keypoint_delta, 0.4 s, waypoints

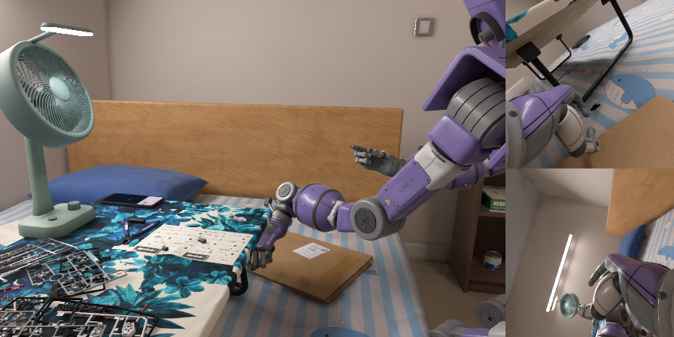R 326 220 1162, -68 -40 -61, -66 -2 75, 26, tips 15 18 125, 15 75 126, 6 44 74, -10 40 66. L 22 531 1007, -5 100 -2, 66 5 75, 13, tips 18 -28 106, 18 -67 108, 7 -44 74, -10 -40 66. Camera 563, 0 24 97, 100 -1 0

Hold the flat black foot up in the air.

R500500500503500497497500503t500501500i500500500m500500500r500500500 L493504495504500505499501497t499502500i499498500m500500500r500500499
